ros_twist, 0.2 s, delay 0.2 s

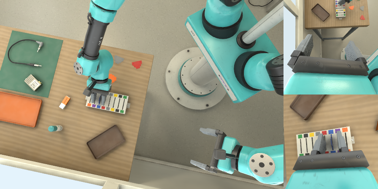R 709 -88 47, 50 58 -64, 76 -65 0, 34. L 465 254 299, 56 -53 -63, -76 -63 -15, 94. Camera 586 95 972, -6 -12 -99, -87 49 0

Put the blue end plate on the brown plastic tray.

right_twist: {linear: {x: 0.000, y: 0.001, z: -0.002}, angular: {x: 0.00, y: 0.00, z: 0.00}}
right_gripper: {position: 0.000}
left_twist: {linear: {x: 0.000, y: 0.000, z: 0.000}, angular: {x: 0.00, y: 0.00, z: 0.00}}
left_gripper: {position: 0.094}
